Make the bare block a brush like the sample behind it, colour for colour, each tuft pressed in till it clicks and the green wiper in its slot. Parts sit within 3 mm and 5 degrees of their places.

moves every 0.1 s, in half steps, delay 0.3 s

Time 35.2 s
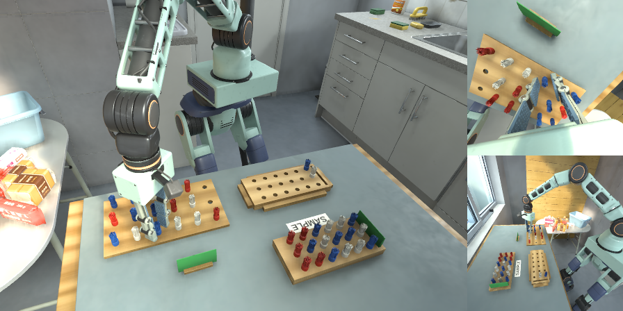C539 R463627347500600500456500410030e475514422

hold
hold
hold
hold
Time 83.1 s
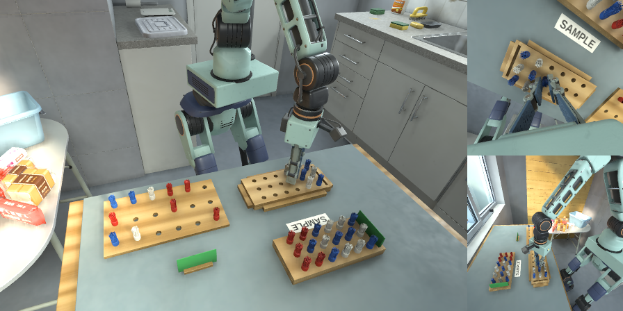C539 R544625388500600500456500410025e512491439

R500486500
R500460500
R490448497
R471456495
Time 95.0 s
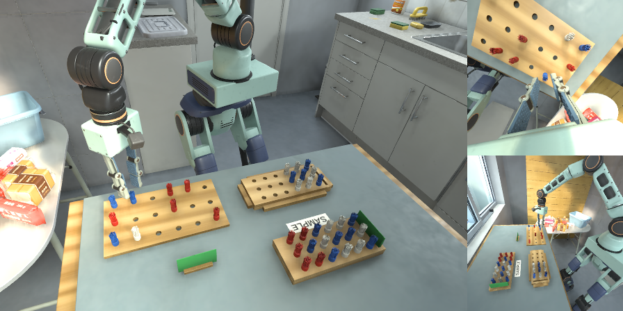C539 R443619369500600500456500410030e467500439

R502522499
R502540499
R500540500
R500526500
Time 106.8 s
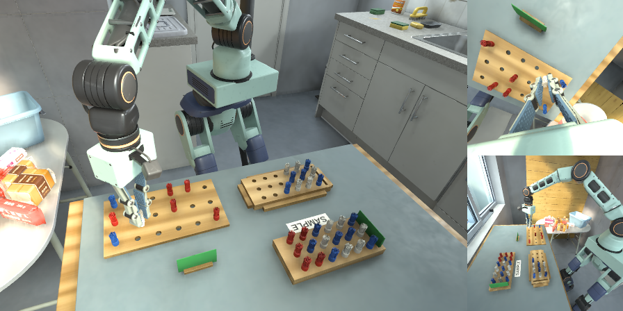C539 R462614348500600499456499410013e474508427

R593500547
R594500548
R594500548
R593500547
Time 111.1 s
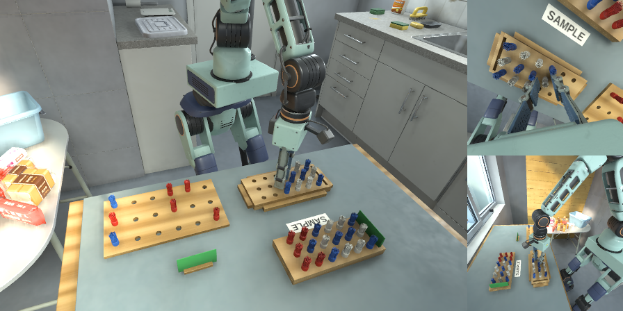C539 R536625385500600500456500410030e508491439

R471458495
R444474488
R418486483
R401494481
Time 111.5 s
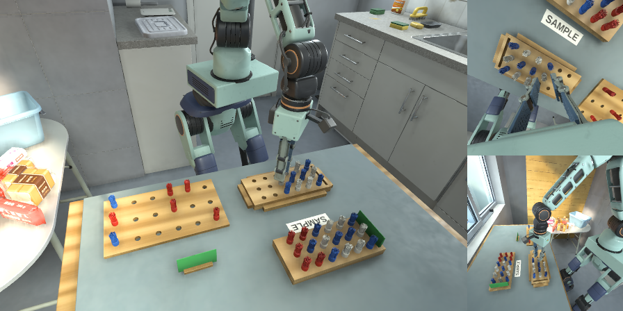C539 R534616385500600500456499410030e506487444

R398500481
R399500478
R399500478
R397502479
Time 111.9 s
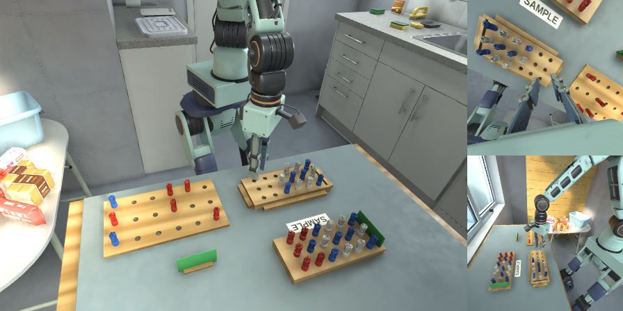C539 R514614381500600500456500410030e497486446

R398502481
R398500481
R397500479
R397500479
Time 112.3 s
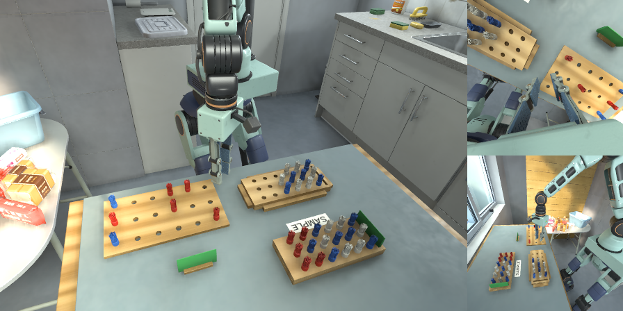C539 R488614376500600500456500410030e489488445

R398500481
R400500480e451522490
R399500478e450526488
R399500478e454530488
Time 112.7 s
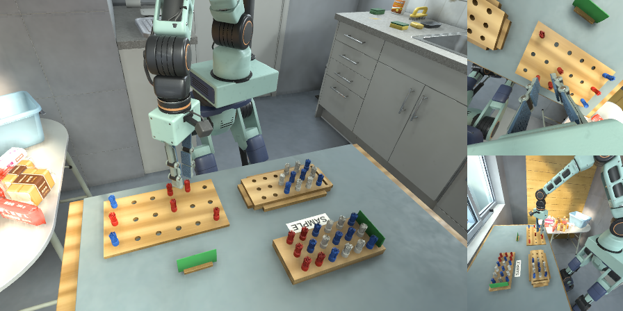C539 R469614373500600500456500410030e479492443

R398500481
R407506482
R424516484
R446522489
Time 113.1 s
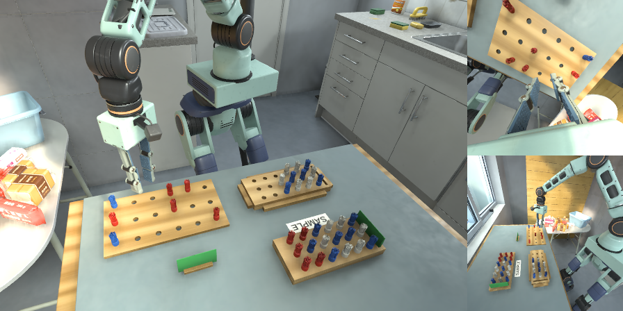C539 R444614368500600500456500410030e468498440

R468520495
R485514497
R493508498
hold
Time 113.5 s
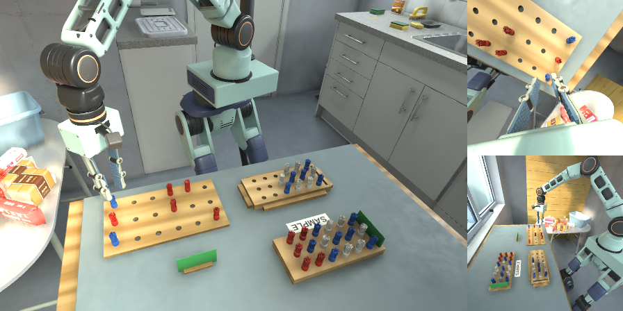C539 R434618366501600500456501410030e462505437

hold
hold
R502520499
R502540499
R500540500
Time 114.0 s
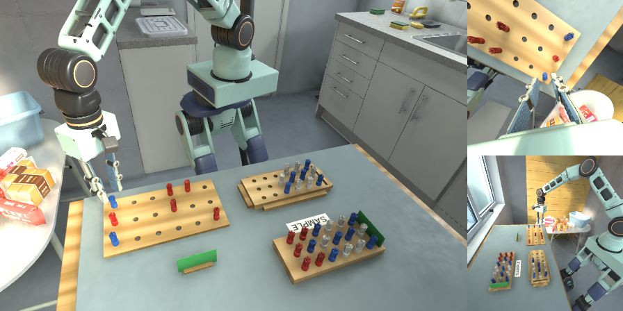C539 R433619366500600500456500410030e462505437

R500526500
R502514499
hold
hold
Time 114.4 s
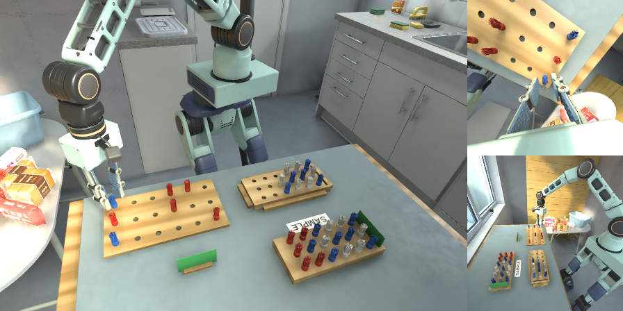C539 R433626366500600500456500410030e460509434

R500500500500500500470
hold
hold
hold
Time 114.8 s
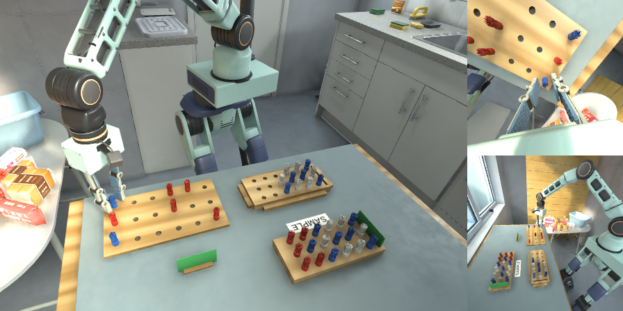C539 R433627366500600500456500410030e460509434

hold
hold
hold
hold
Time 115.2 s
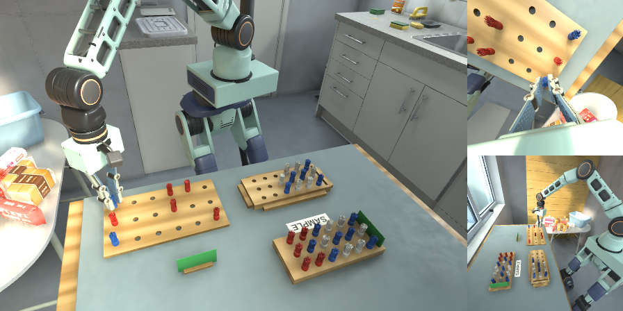C539 R433627366500600500456500410013e460509434

R500472500
R502444503
R518436506
R537452511
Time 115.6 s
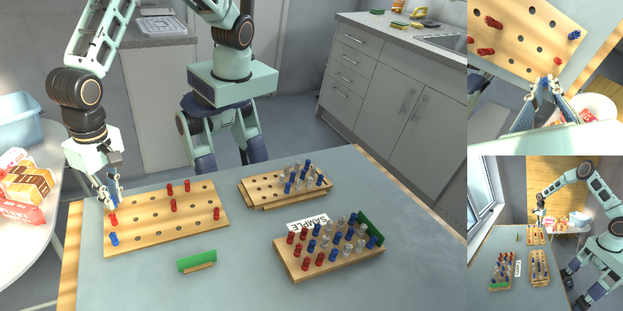C539 R433625365500600500456500410013e461508435

R568470518
R590484523
R601494528
R599498529
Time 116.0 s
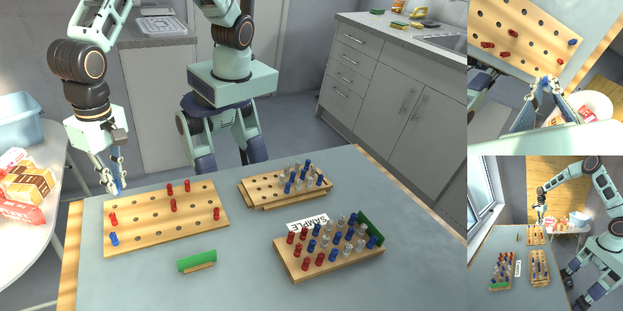C539 R441614368500600500456500410013e467499440

R598500527
R598500527
R601500528
R601500528
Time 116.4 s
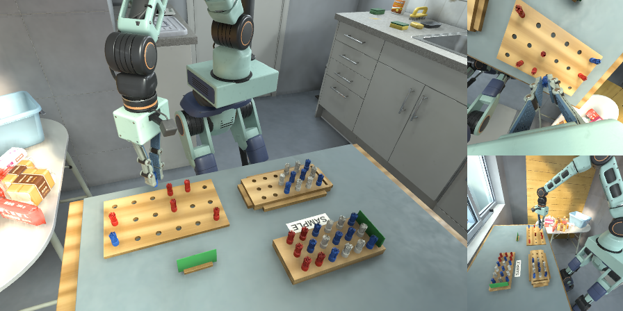C539 R466613374499600500456499410013e477492444

R601500528
R601500528
R598500527
R598502527
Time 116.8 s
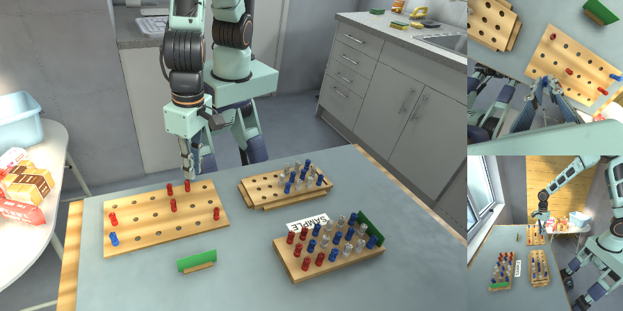C539 R488613380499600500456499410013e487487447

R599500529e529492508
R601500528
R599500526
R597500526
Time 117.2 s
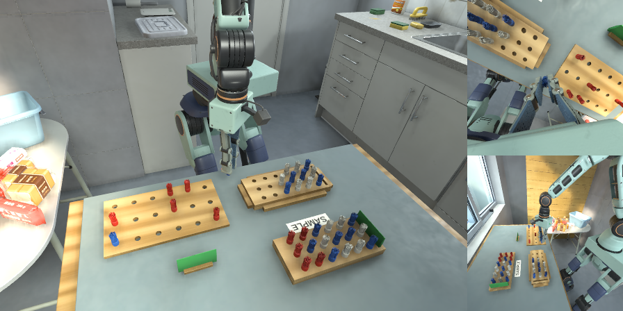C539 R510613386499600500456500410013e495484450

R583504524
R565508518
R543514512
R523518507
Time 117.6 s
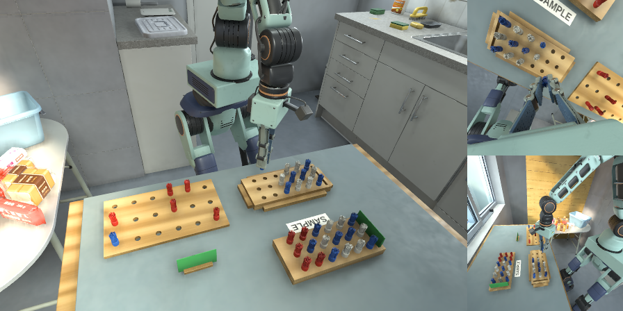C539 R528614391499600500456499410013e503483450

R510524503
R503530500
R500532500
R499528498
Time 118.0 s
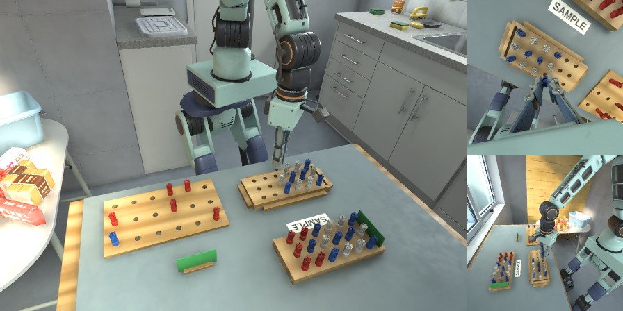C539 R534618393500600500456500410013e506485448

R498522501
R500516500
R500508500
hold
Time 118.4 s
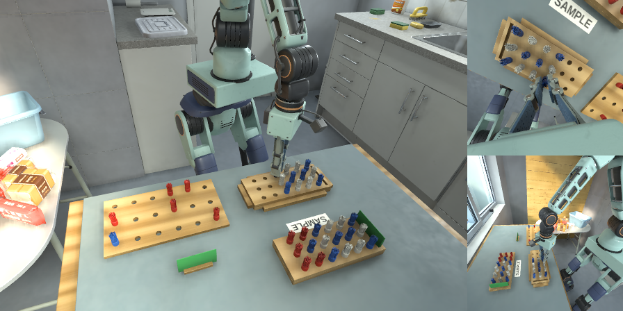C539 R534624393500600500456500410013e507487444

hold
R500518500
R500528500
R500532500
R500532500
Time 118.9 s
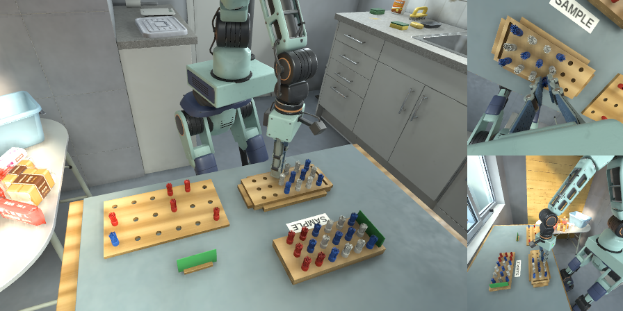C539 R534624393500600500456500410013e507488443

R500520500
R500508500
R500504500
hold
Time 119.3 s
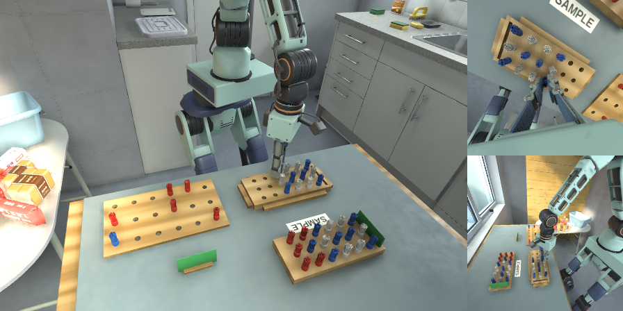C539 R534624393500600500456500410013e507488443

hold
R500504500500500500517
hold
hold
R500500500
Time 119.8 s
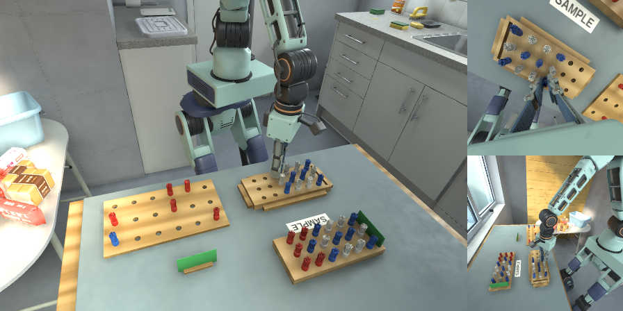C539 R534624393500600500456500410014e507488443

R500486500
R500460500
R492448493
R481456482
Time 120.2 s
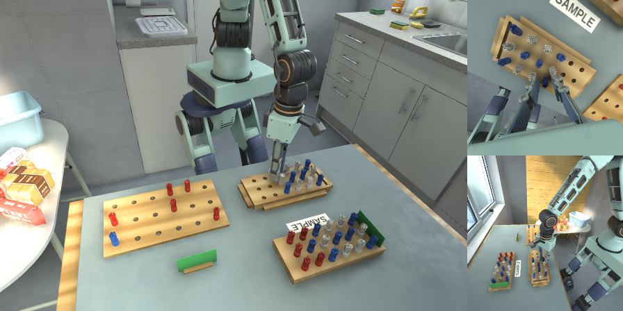C539 R534625393500600500456500410030e507487444

R463474466
R445486449
R436494441
R430500438
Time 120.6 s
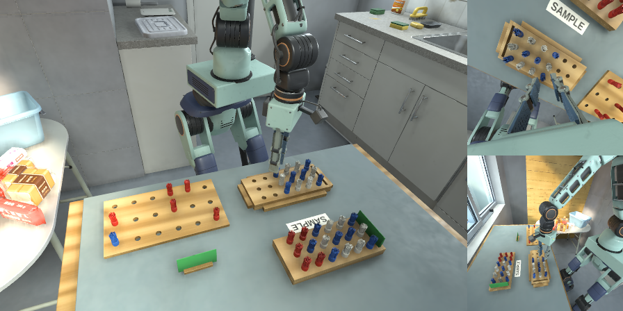C539 R530615389500600500456500410030e504485448

R430500438
R434500440
R433500438
R432502439e464528467
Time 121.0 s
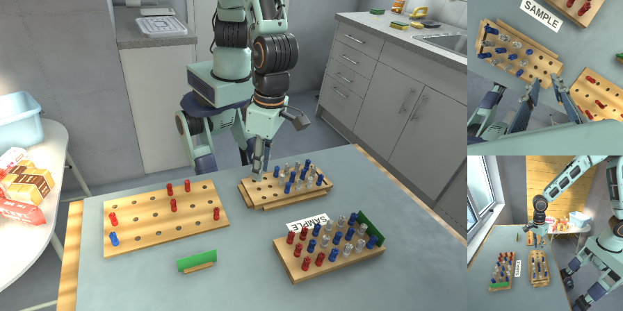C539 R517614377500600500456500410030e498489442

R438506444
R448514454
R464520467
R478522479
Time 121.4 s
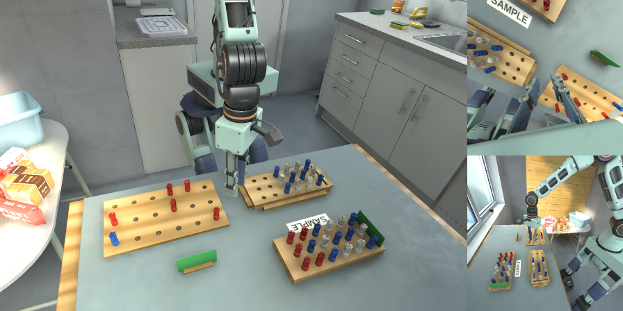C539 R502614364500600501456501410030e490495435

R490516490
hold
R500500500
hold
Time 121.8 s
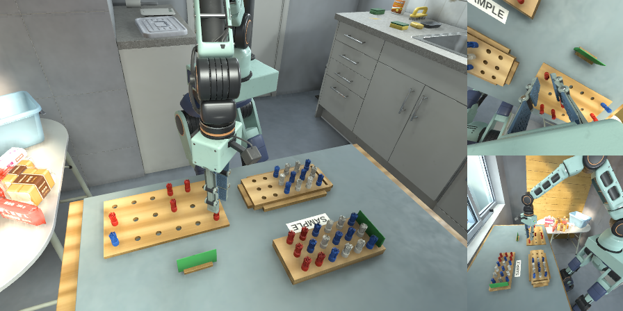C539 R495619358500600501456500410030e488499430

hold
R500522500
R500540500
R500540500
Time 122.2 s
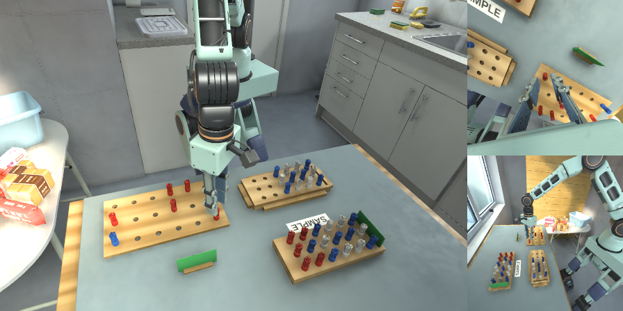C539 R495619358500600500456500410030e488499430

R500526500
R500514500
hold
R500502500
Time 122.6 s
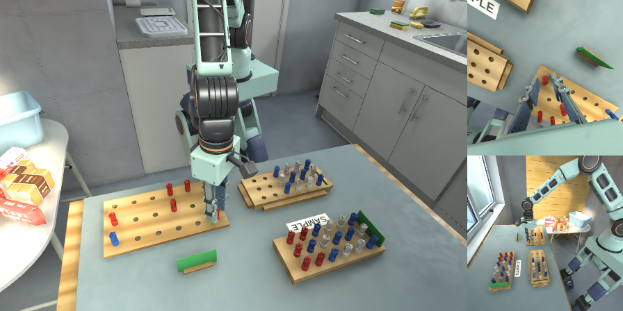C539 R495626358500600500456500410030e488502427

R500500500500500500470
hold
R500500500
hold
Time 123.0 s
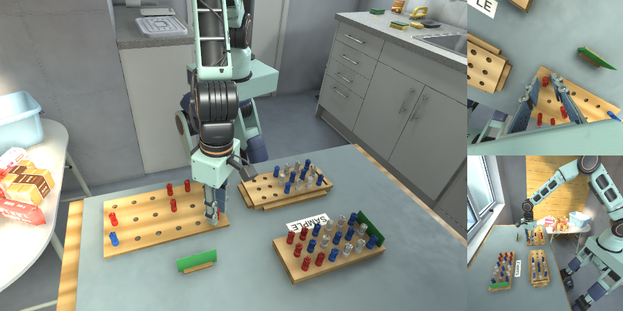C539 R495627358500600500456500410025e488503427

hold
hold
hold
hold
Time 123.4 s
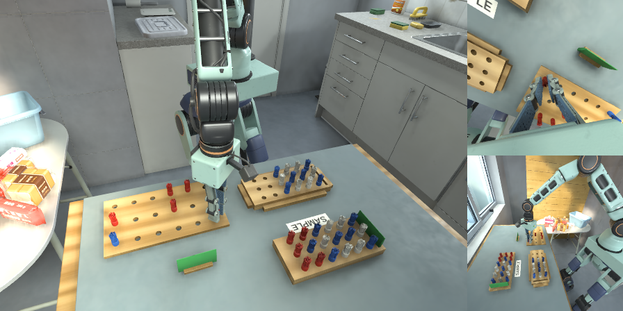C539 R495627358500600500456500410013e488503427

R500472500
R501444502
R513438513
R527450527
R544470547
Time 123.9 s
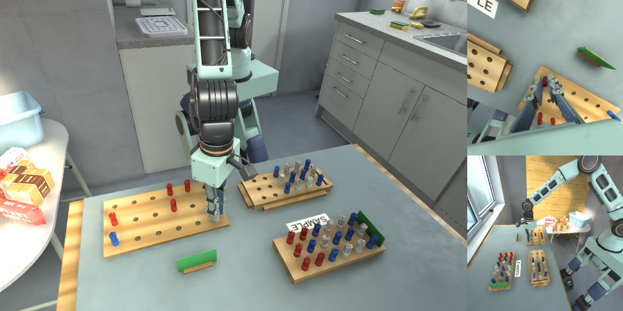C539 R495621358500600500456500410013e488500429

R560484563
R567494569
R569500571
R569502571
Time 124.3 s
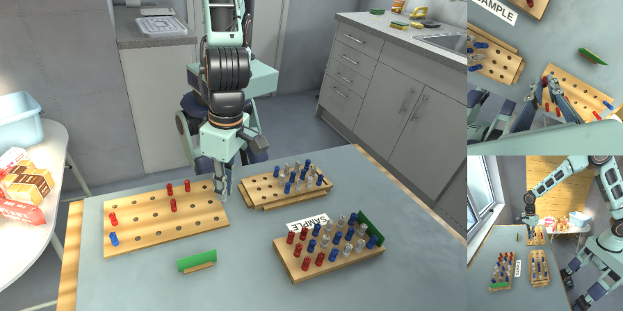C539 R504613367500600499456499410013e493492438

R566500568
R557502559
R544508547
R528514529
